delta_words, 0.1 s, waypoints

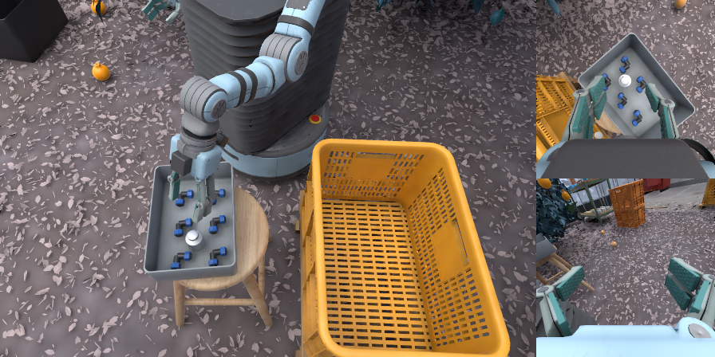R -372 689 1063, -58 29 -76, -73 23 64, 120. L -156 609 318, -24 91 -35, -82 0 57, 65. Camera 1247, 1 85 53, 100 -1 0

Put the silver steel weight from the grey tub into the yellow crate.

R down 31 L down 32 tipaway 0
